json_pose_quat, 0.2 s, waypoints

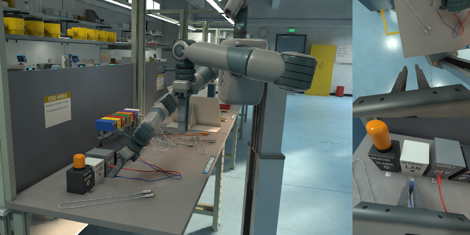R 622 178 849, 55 -17 -82, -29 -96 0, 14. L 333 499 1148, 0 0 -100, -29 -96 0, 27. Base. Camera 392 1532 1405, -3 -98 -21, -100 3 4
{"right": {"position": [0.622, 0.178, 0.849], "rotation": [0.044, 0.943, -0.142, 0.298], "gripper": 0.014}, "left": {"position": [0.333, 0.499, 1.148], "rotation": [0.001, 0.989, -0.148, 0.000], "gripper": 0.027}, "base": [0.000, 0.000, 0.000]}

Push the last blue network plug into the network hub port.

{"right": {"position": [0.626, 0.177, 0.849], "gripper": 0.000}, "left": {"position": [0.333, 0.498, 1.148]}}
